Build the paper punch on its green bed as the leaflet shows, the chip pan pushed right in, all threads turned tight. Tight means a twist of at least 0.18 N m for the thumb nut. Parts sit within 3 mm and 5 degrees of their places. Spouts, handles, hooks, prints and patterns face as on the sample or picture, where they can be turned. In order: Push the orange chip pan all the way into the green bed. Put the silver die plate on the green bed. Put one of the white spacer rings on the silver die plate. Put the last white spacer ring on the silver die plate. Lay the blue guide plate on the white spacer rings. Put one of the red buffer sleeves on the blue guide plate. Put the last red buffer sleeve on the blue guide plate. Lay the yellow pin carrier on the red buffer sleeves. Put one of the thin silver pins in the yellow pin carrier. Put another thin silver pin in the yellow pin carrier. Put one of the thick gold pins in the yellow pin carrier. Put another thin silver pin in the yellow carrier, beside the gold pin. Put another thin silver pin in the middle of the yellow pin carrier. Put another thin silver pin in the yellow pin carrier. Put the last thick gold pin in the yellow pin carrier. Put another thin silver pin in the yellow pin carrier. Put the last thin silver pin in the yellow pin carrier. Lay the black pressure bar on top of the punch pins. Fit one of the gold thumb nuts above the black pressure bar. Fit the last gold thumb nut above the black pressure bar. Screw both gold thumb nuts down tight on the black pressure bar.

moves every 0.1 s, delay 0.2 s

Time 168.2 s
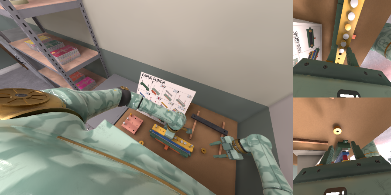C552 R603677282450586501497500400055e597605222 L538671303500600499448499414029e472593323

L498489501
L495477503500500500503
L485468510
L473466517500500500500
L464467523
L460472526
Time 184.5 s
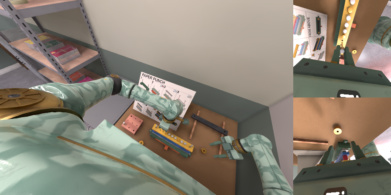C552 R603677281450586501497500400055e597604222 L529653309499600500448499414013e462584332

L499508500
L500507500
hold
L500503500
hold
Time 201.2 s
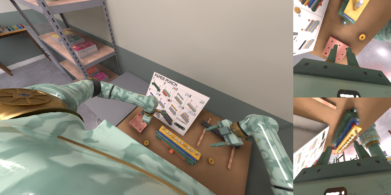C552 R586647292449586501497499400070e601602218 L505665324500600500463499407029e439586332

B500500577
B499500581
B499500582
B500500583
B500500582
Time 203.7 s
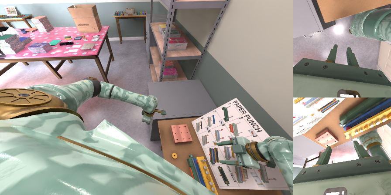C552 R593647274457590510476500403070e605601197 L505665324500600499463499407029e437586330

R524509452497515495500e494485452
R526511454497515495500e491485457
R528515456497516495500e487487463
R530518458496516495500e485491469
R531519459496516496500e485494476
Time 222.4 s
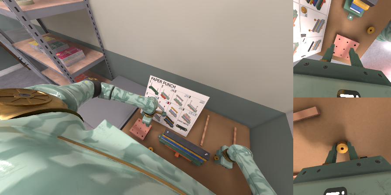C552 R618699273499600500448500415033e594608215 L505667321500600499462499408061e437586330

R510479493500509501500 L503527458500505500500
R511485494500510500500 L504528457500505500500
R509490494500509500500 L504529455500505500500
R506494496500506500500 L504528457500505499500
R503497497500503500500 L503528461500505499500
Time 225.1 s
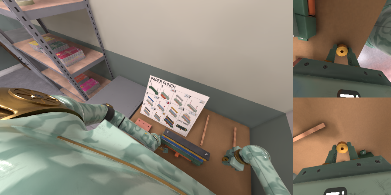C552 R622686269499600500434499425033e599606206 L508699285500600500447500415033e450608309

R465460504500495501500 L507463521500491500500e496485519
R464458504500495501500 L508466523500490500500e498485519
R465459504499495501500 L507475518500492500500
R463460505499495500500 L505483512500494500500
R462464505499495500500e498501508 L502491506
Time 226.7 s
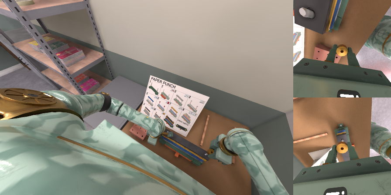C552 R584651274499600500447499415033e598607204 L512677297500600499463500407033e447599320

R500510499
R500509499
R500509500
R499508500
R500507500
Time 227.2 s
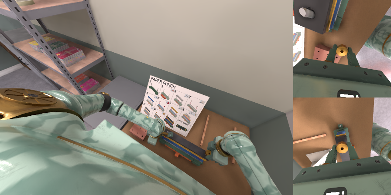C552 R584657274499600499447499415033e596608203 L512677297500600499463500407033e447599320

R500504500
hold
hold
L501489500
L502477500
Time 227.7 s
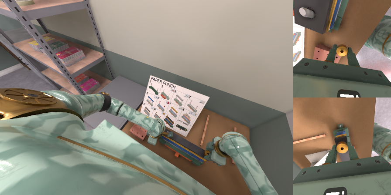C552 R584660274499600500447499415033e595609203 L512677297500600499463500407033e447599320

L508466502500502500500
L514461504500504500500
L523458507500506501500
L529462510500508501500
L535471511500508501500
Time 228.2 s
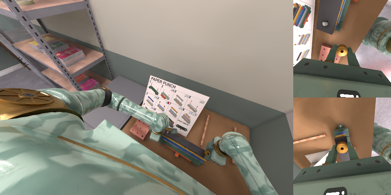C552 R584660274499600500447499415033e595609203 L517663299501600500459500409033e449595324

L536480511500507500500
L530489509500506500500
L521495506500504499500
L511499503
hold
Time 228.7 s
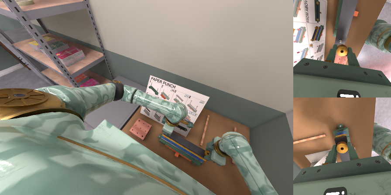C552 R584660274499600500447499415033e595609202 L532651304499600499449499414033e464589328

hold
hold
hold
L499506500500500501500
L499512499
L499512499
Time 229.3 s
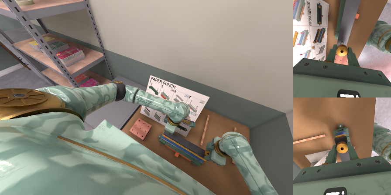C552 R584660274499600500447499415033e595609202 L535651305500600500448500415033e467589328

L500510500501501500500
L500509500
L500509500
L500508499
L500507499
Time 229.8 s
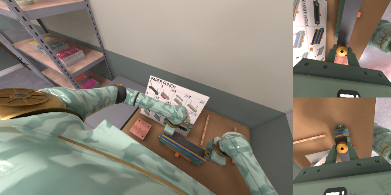C552 R584660274499600500447499415033e595609202 L535658305499600500447500415033e467591326

L500505500
L500502500
hold
hold
R500500500500505499504 L500499501500506500504
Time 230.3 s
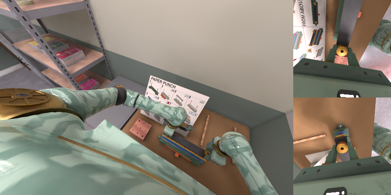C552 R584660274499600500447499415033e595609203 L535660304499600500447499415032e467593324

R499500500500514499500e493505500 L500499501500514499500
R499500500500529500500 L500499501500526499500
R499500500500541500500 L500499501500537500500
R499500500500547500500e484508500 L500499501500543500500
R499500500500549500500 L500499501500545500500
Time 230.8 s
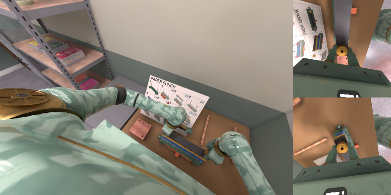C552 R584660274499600500430499428033e593610203 L534660304499600500431499428032e467592325

R499500500500550500500 L500499501500546500500
R499500500500550500500 L501499501500546500500
R499500500500550500500e478509502 L501499501500546499500
R499500500500549500500 L501499501500545499500
R499500500500549500500 L501499501501545499500
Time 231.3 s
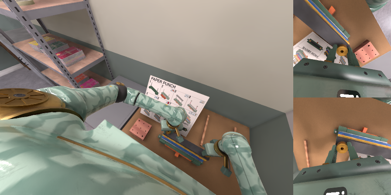C552 R584660274499600500400499508033e584614203 L534660304499600500400499499032e468590326

R499500500500542500511 L501500501500538499511
R499500500500507500500 L502500501500504500500
R500500500500468500500 L501500500500467500500
R501500500500447500500 L500499500500448500500
R501500500500444500500 L500500500500445500500
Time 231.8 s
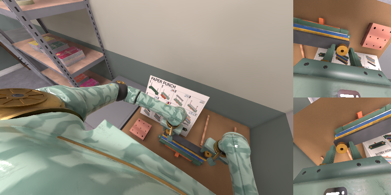C552 R584660274499600500421500562044e575618203 L535661304499600500412500547043e468589327

R500499500500444500500e522491498 L499500499500444500500
R500499500500444501500 L499499499500443500500e497507495
R499499500500444501500 L499499500500443500500
R500500499500444500500 L500500500500444500500
R500500500500443500500e516492500 L500500500500443501500
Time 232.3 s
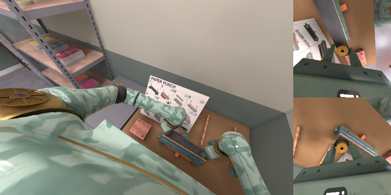C552 R584660274499600499403499475044e588613203 L535660304500600500409499459043e467591326

R500500500500444500500 L500500499500444500500
R500499500500443500500 L500500499500443500500
R500499500500443500500e512492501 L500500500500444500500
R500499500500443501500 L500500500500443500500
R500500500500444501500 L499500500500443500500
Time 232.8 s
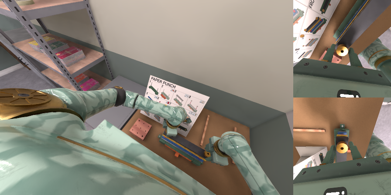C552 R584660274500600499471499404044e597608203 L535660304499600500488500401043e466594324

R500500500500443500500e509493501 L500499500500443500500
R500499500500444500500 L500499499500444500500
R500499500500444500500 L500500499500444500500
R500500500500451500483 L500500500500451500483
R500500499500489501500e500500499 L500500500500489500500
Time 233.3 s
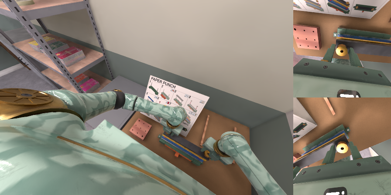C552 R584660274500600499575500433044e602604204 L535660304500600500585500447043e465596321

R499499499501531501500 L500499500500531500500
R499499499501552500500 L501499500500552500500
R499499500500557500500 L500499500500556500500
R499500500500558500493e489509498 L500499500500558500500
R499500500500558500504 L500499500500558500500
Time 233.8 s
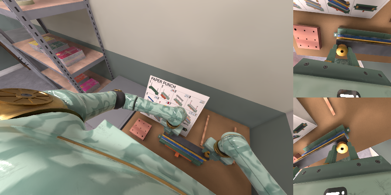C552 R584660274500600500559500419033e602604204 L534661304499600499572500431032e465596321

R499500500500557500500 L500499500500557500500
R499500500500557500500e486509497 L500499500500557500500
R499500500500556500500 L500499500500556500500
R499500500500557500500 L500499500500557500500
R499500500500556500500e484509498 L500499500500556500500
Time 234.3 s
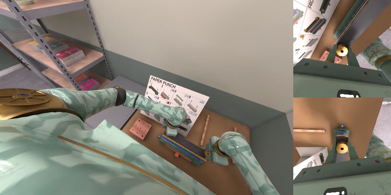C552 R584660274500600499460499408033e596608203 L534661304499600500476500403032e466593324

R499500500500557500500 L500499500500557500500
R499500500500556500500 L500499501500556500500
R499500500500557500500e479510500 L501499501500557500500
R499500500500556500500 L501499501500556500500
R499499500500557500500 L501499501500556500500
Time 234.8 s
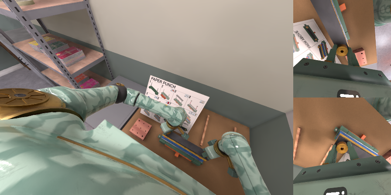C552 R584660274499600499403499477033e588612203 L534661304499600500408499461032e467591326

R499499500500557500500 L501499501500557500500
R499499500500549500511 L501499501500550500512e500499501
R499499500500512500500 L501499501500512500500
R499499500500471500500 L501499500500470500500
R501500500500449500500e523492498 L500500499500449500500
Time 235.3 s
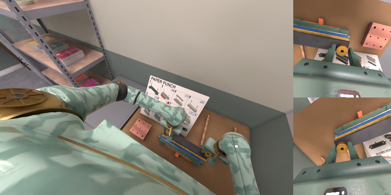C552 R584660274499600500429499571044e576617203 L535661305500600500418500558044e468589327

R501500500500444500500 L500500499500444500500
R500500500500444500500 L499500500500445500500
R500499500500445500500 L499500500500445500500
R500499500500445500500e518491500 L499500500500444500500
R500500499500445500500 L500500500500444500500
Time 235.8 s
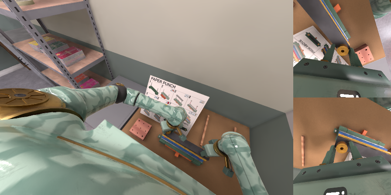C552 R584660274499600499401499486044e586613203 L535661305500600500404500471044e467591326

R500500499500444501500 L500500500500444500500
R500500500500445501500e514492501 L500500499500445500500
R500499500500444500500 L500499499500444500500
R500499500500445500500 L500499500500445500500
R500499500500445500500e510493501 L500500500500445500500
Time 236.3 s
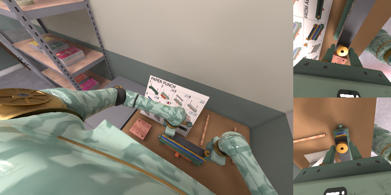C552 R584660274499600499449499414044e595609203 L535661305500600500465500406044e466593324

R500500500500444500500 L499500499500444500500
R500500500500445500500 L499500500500445500500
R500499500500446501500 L500500500499446500500
R500499500500445501500e508494501 L500500499499445500500
R500500500500448500500 L500499500500448500500
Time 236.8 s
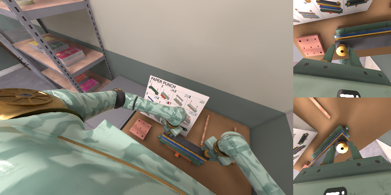C552 R584660274500600499554499416044e601605204 L534661305499600500568500427044e465596322

R499500499501466500500 L499500500500466500500
L500499500
R500500500500498500500 L500499500500498500500
hold
R500499500
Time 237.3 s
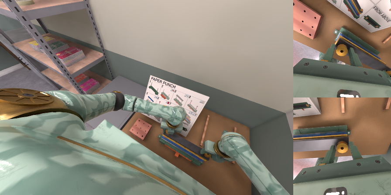C552 R584660274500600500592500461044e604602204 L535661305500600499597500478044e464598320

R500499499500504500482 L500500500500504500483
R499500499500522500500 L499500500500523500500
R499500500500543500500 L499500500501543500500
R499500500500554500500e490508498 L500500499500554500500
R498500500500556500500 L500500500500556500500
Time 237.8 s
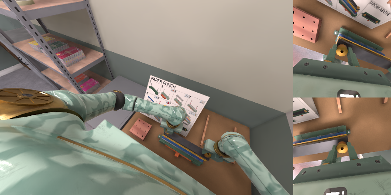C552 R584660274500600500583500444032e604602204 L535661305499600499591500457033e465597320

R498500500500555500500 L500500500500555500493
R498500500500555500500e488509498 L499500500500555500500
R498500500500556500500 L499500500500555500500
R499500500500556500500 L499500501500555500500
R499500500500556500500e486508498 L499500501500556500500
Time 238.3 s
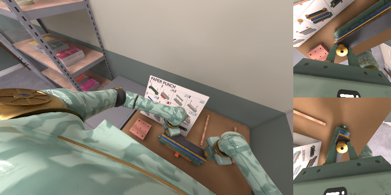C552 R584660274500600499496499400031e599606204 L534661305499600500513500401033e466594323

R499500500500555500500 L499500501500556500500
R498500500500555500500 L499500501500556500500
R498500500500556500500e483510498 L499500502500556500500
R498500500500555500500 L500500502500555500500
R498500500500555500500 L500500502500555500500
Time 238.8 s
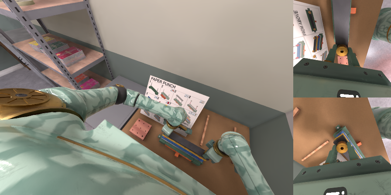C552 R584660274500600499413499450031e592610203 L534661304499600500423499437033e467592325

R498500500500555500500e478510500 L500500502501555500500
R498500500500556500500 L501500503501555499500
R498500500500556500500 L501500503500556499500
R498500500500548500513 L501500503501548499510
R498500500500511500500 L502500502501511499500
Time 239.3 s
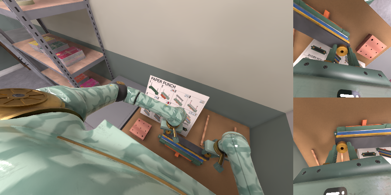C552 R584660274499600499412500547031e581615203 L534661304499600500405499531033e468589327

R499500500500469500500 L501500501500469500500
R500499500501448500500 L500499499500448500500
R501500499500443500500e524491497 L500499499500443500500e496507495
R500500500500443500500 L500500500500443500500
R500500500500444501500 L499500500500444500500
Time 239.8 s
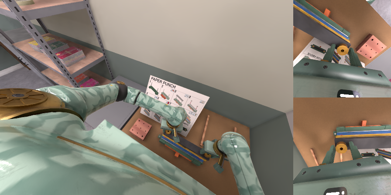C552 R583660274499600500403500526044e582615203 L535661305499600501400499509043e468589327

R500499500500444501500 L499500500500444500500
R500499500500443500500e515491500 L500500499500443500500
R500499500500444500500 L500499500500444500500
R500499500500443500500 L500499499500443500500
R500500499500443500500e513493501 L500500500500443500500
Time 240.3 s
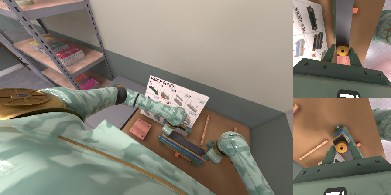C552 R583660274500600499428499431044e593610203 L534661305499600500441499420043e467592325

R500500500500444501500 L500500500500444500500
R500500500500444501500 L500500500500444500500
R500499500500443500500 L500500499500443500500
R500499500500444500500e508493501 L500500500500444500500
R499500500500444500500 L499499500500444500500
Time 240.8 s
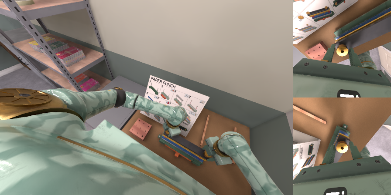C552 R583660274499600499523499403044e600606204 L535661305499600499539500408043e466595323

R500500500500444500500 L499500499500444500500
R500500499500451500482 L500500500500451500483
R500499500500489501500e501500499 L500500500500488500500
R500499500500531501500 L500499500500530500500
R499500500501552500500 L500499499500552500500
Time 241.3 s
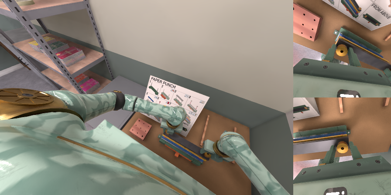C552 R584661274500600500590500456044e605602205 L535661305499600499596500471039e465597320

R499500500501557500500 L500499499500557500500
R499500500500557500500e488509497 L500499499500557500500
R499500500500556500504 L499499500500557500500
R499500500500556500500 L499499500500556500500
R499500500500557500500 L499499500500557500500
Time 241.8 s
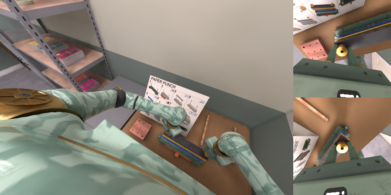C552 R584661274500600499521499402033e600605204 L535661304499600500538500407031e466595322

R499500500500557500500e486510497 L499499501500557500500
R498500500500556500500 L499499501500556500500
R498500500500557500500 L499499502500557500500
R498500500500556500500e483509498 L499499502501556500500
R498500500500556500500 L499499502501556500500
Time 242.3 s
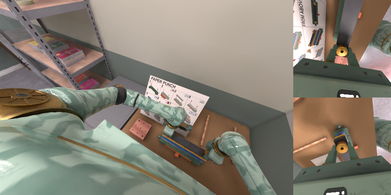C552 R584660274500600499434499425033e594609203 L535661304499600500448499415031e467592325

R498500500500556500500 L500499502501556500500
R498500500500556500500e478510500 L500499502501556500500
R498500500500556500500 L501499502500556500500
R498500500500557500500 L501499502500557499500
R498500500500549500510 L501499502501550499512
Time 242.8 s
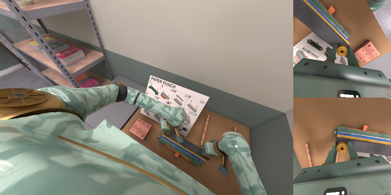C552 R584661274499600499404499527033e585614203 L534661304499600500401499510031e468590327

R498500500500512500500 L501499502501512499500e499502499
R499499500500470500500 L501499502500470499500
R501499500500448500500 L500500500500448500500
R501500500500445500500 L500500499500445500500
R500500500500445500500e520491499 L500500499500445500500
